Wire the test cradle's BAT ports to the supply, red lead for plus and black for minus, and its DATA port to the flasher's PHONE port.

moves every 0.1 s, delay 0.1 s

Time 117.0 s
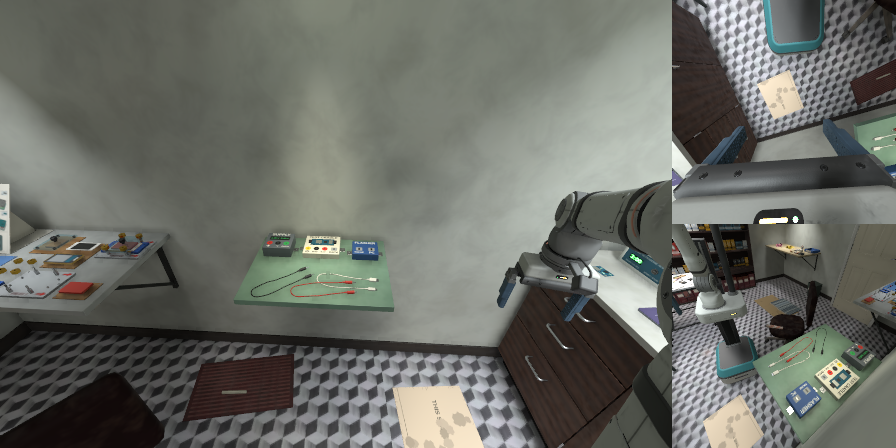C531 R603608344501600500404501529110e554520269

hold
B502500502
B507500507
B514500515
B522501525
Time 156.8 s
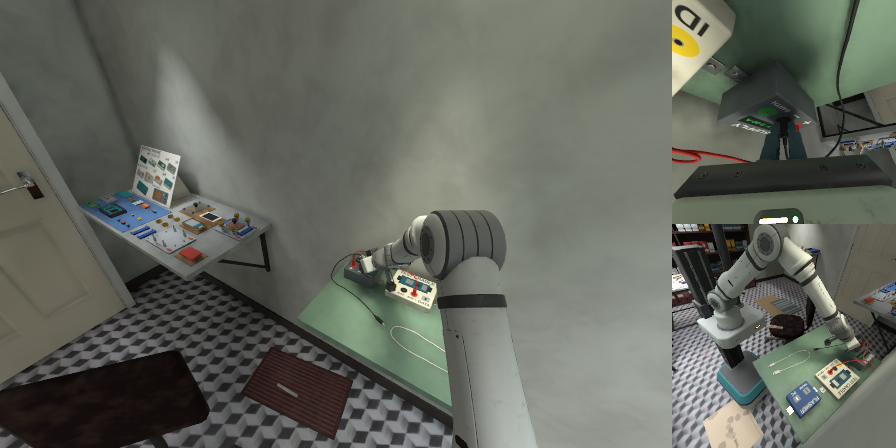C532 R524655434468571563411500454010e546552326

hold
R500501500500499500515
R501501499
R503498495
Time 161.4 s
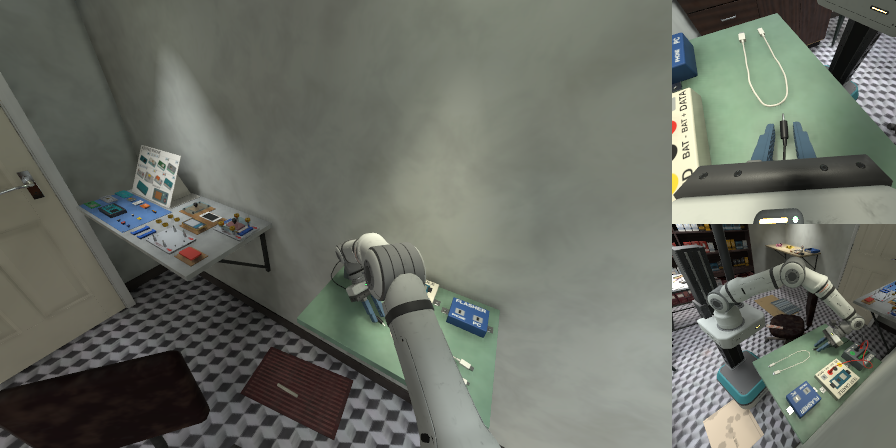C532 R534670385542571443420500440025e528578340

hold
hold
R501504500500500501475
hold
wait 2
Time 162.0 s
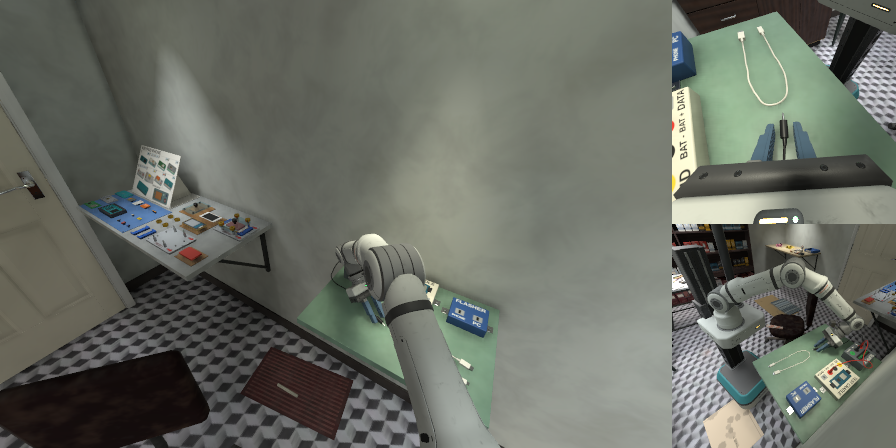C532 R534670385543571444420501440018e528579341

hold
hold
hold
hold
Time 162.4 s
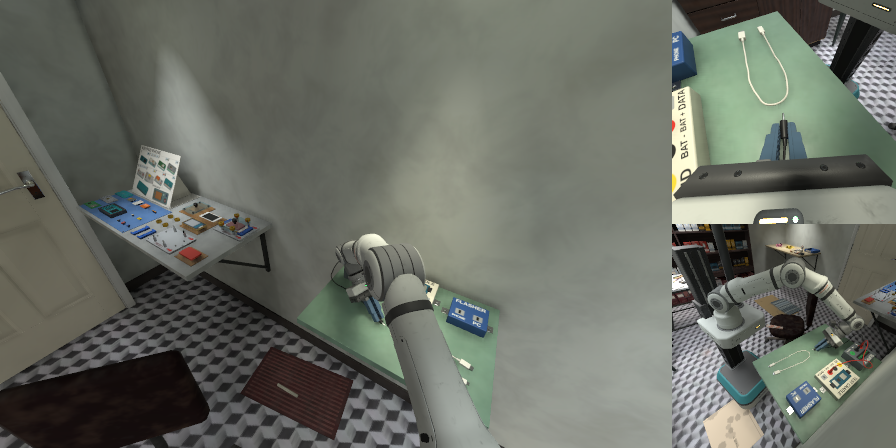C532 R534670385543571444420501440010e528579341

R502493501503501499500
R504482503507502497500
R507474506514506491500
R510475508520510485500
R512480511524512483500
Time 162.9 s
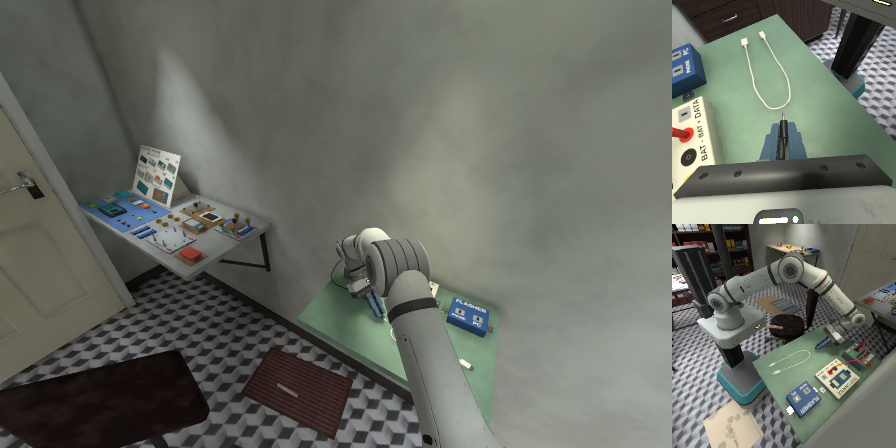C532 R535662387546574451417515446010e528569336

R513483513526513483500
R514486513527513484500
R514488514528514485500
R514490514529514487500
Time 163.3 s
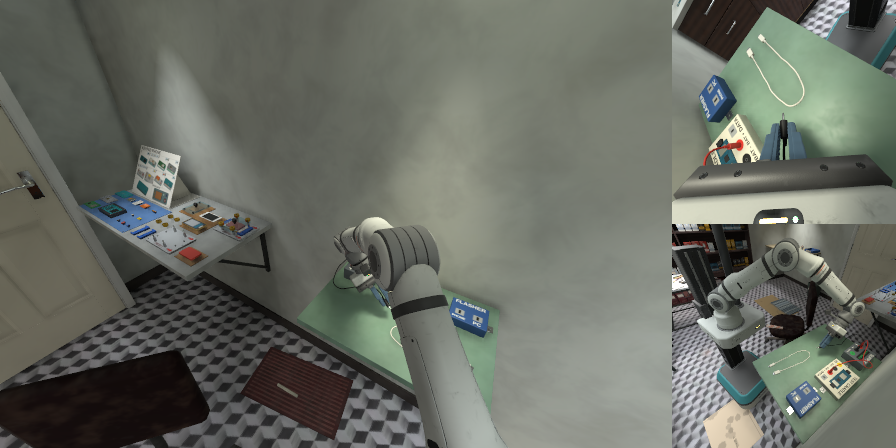C532 R540655392556577470417550474010e528561330

R515491515529514489500
R516492515530514491500
R516493515531515493500
R515494515531515495500
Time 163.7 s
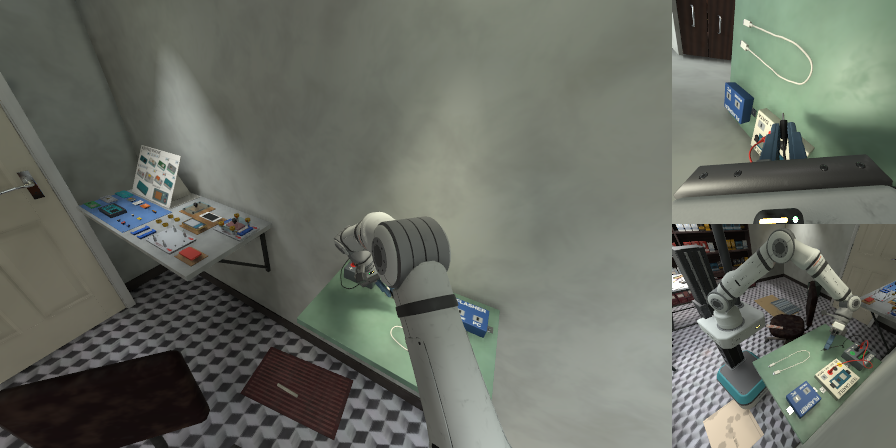C532 R546651398564576490425564515010e529554326

R515496515531515496500
R515497516532515498500
R515499516532515500500
R515500516532515503500
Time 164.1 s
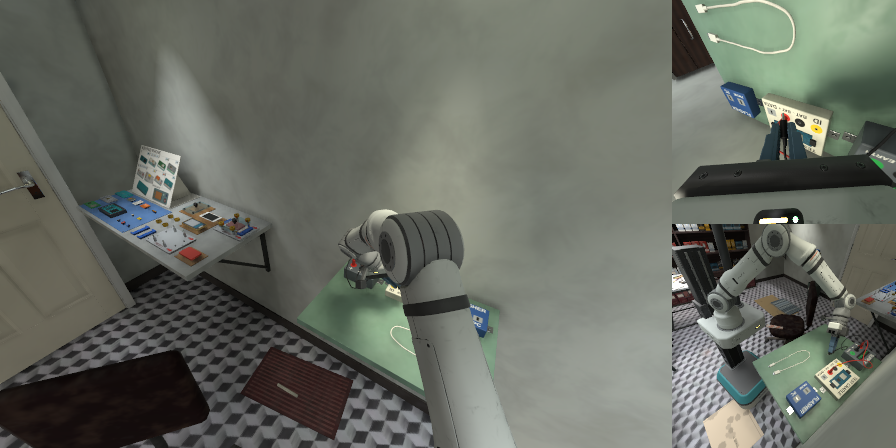C532 R551648404567574509435551557010e531551323

R515502515531515505500
R513503514529514507500
R511505513526512508500
R508508510519509507500
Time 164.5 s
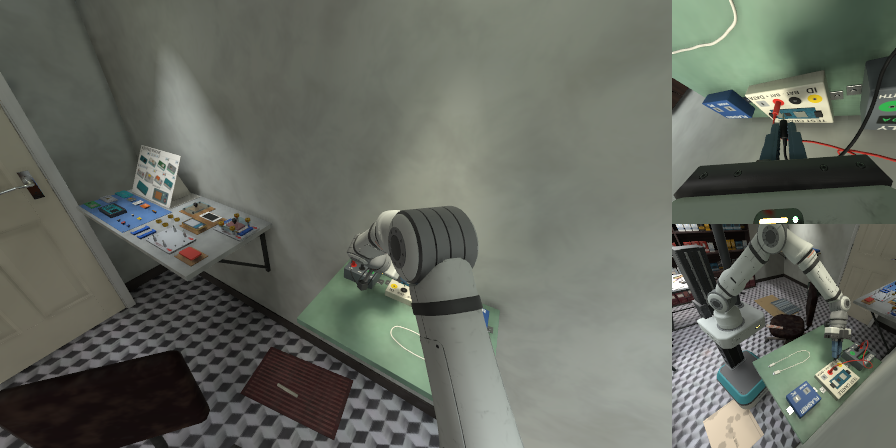C532 R557649410565571527447517583010e534548321

R507511506512507505500
R504511503506504503500
R502511501
R501508500
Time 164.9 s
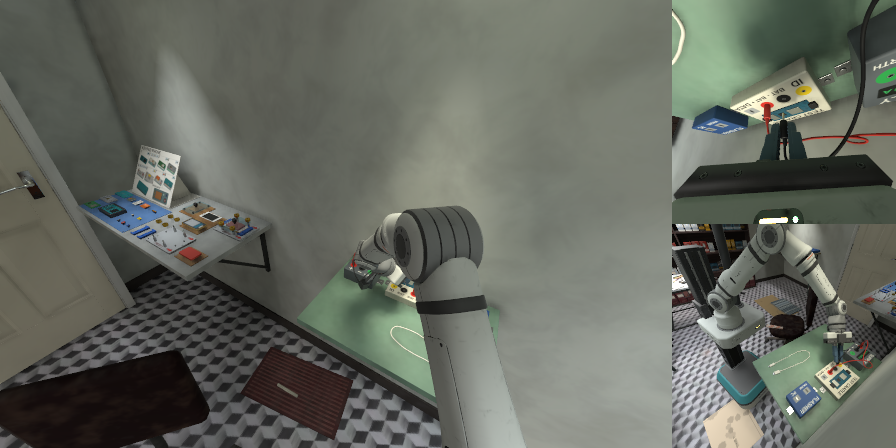C532 R558652412563570533454500589010e535550322

R501506501
R501504501
hold
hold
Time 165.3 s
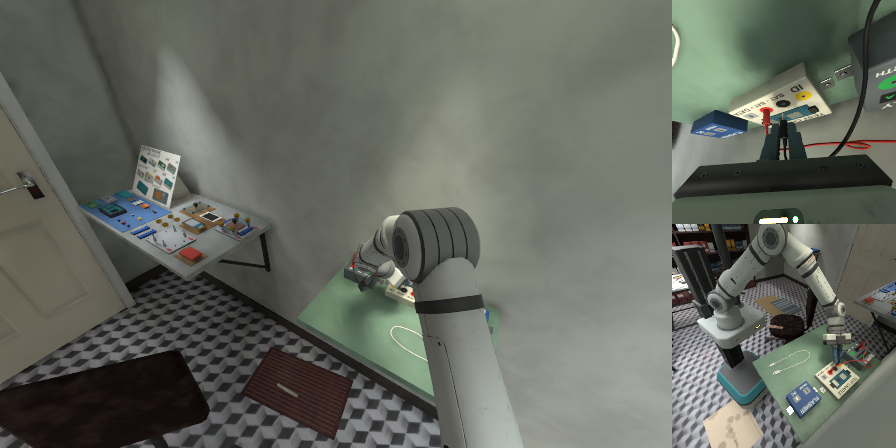C532 R558654412563570533454500589010e535550323

hold
R502503500
R502505501
R502507501501501500500
R501508502501501499500
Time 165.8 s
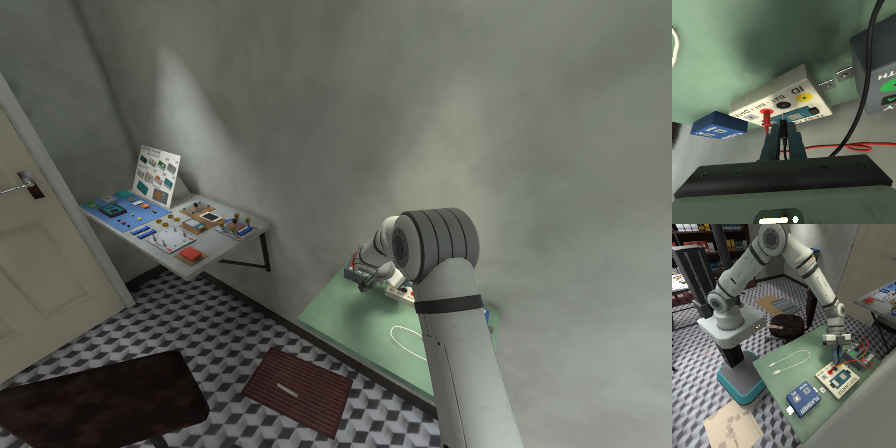C532 R558655412563570533454500589010e535551324

R501508501
R501507501
R502507501
R501507501
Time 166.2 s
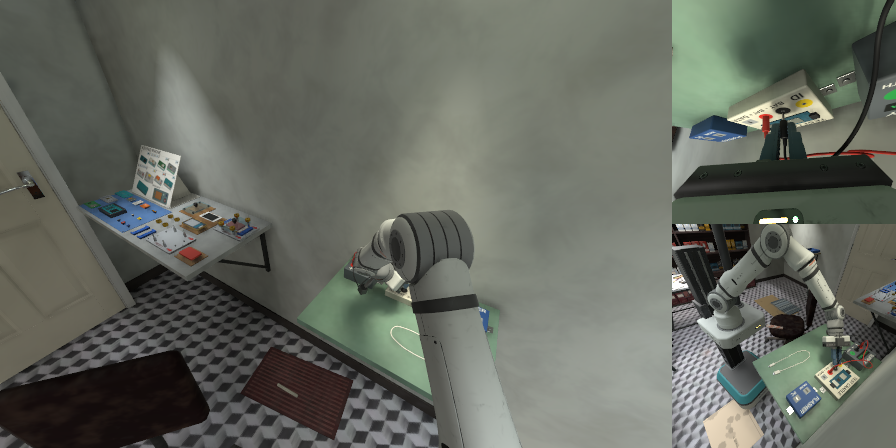C532 R558657412564570533455500589010e534553325

R501508501
R501508500
R502508501
R502508501
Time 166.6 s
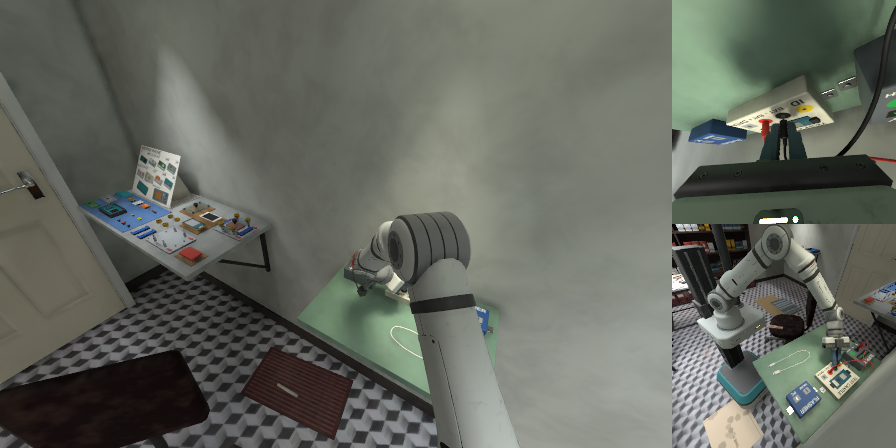C532 R558660412564569533455500589010e534554326

R502508501
R503510501
R503511501
R503512501
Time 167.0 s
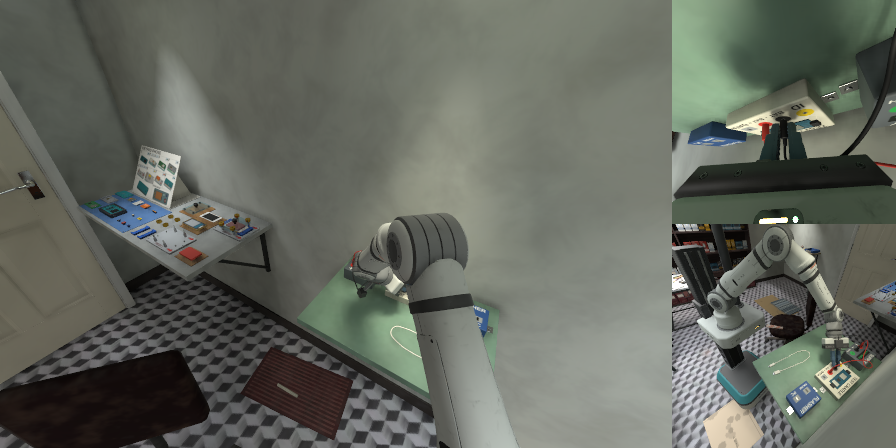C532 R558661413564569533455500589010e534555327

R504511501
R504513502
R504515502
R504517502
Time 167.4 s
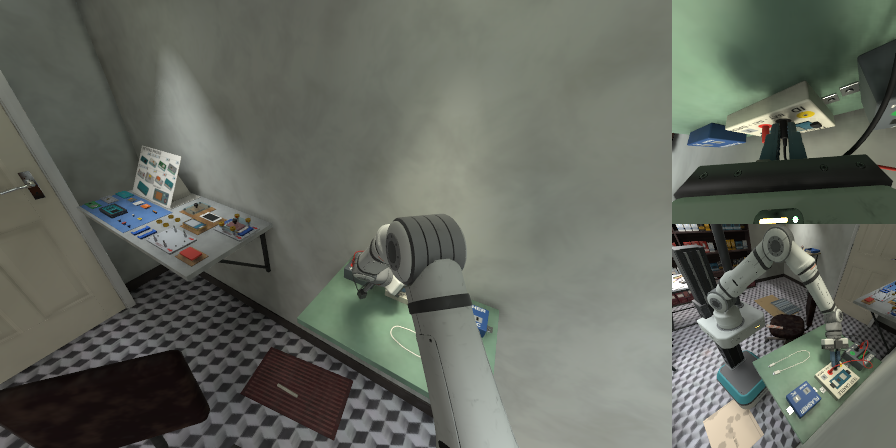C531 R558661413565568533455499589010e534556329

R502503501499500501500
hold
hold
hold
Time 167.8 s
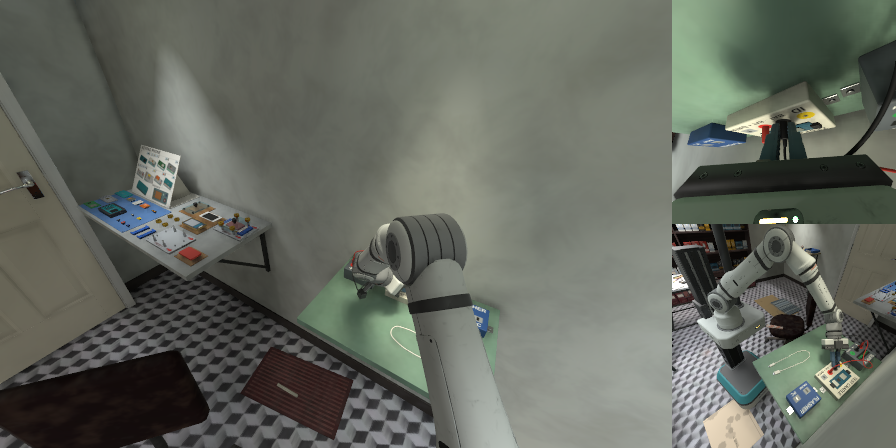C532 R558661413565569533455500589010e534555327

hold
hold
R502501501499500501500
R502500501
hold
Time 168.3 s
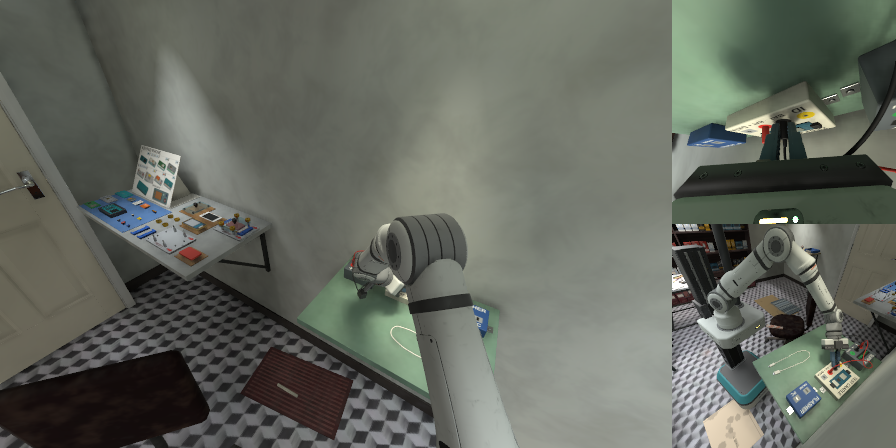C532 R558661412564570532455500589010e534555327

hold
R502500501500500500514
hold
R501501500
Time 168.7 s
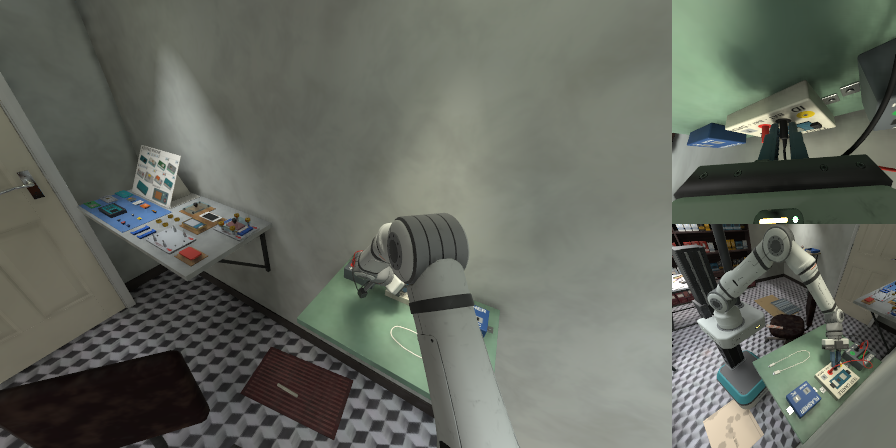C532 R559661413564570532455500589022e534555327

hold
R498501499
R494497496
R491495492498498499500
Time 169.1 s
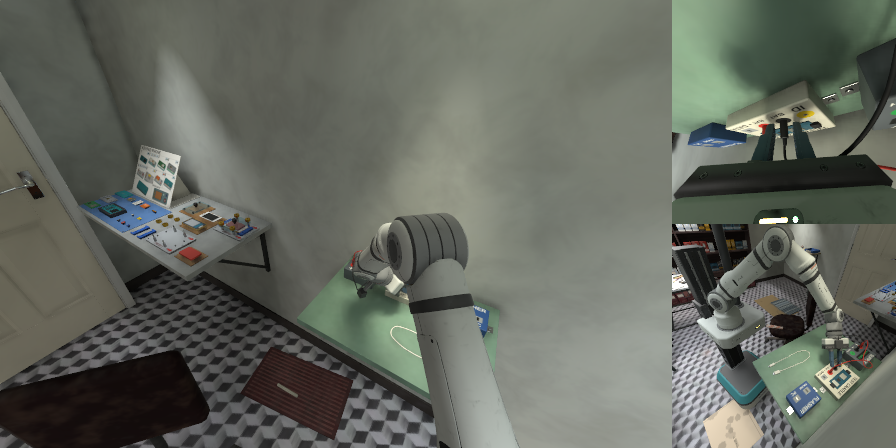C532 R557661412564570532455500589024e534554326

R493494487493495498500
R498496481486490495500
R504496474479486493500
R508497467473483492500
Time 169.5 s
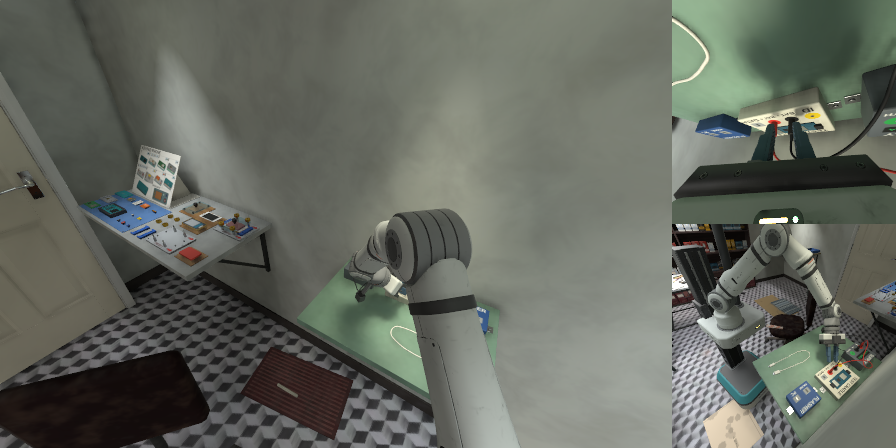C532 R555658404565571528444519581024e533550322

R512498464470482492500
R514499463469482493500
R515500463469482495500
R515500462468482496500
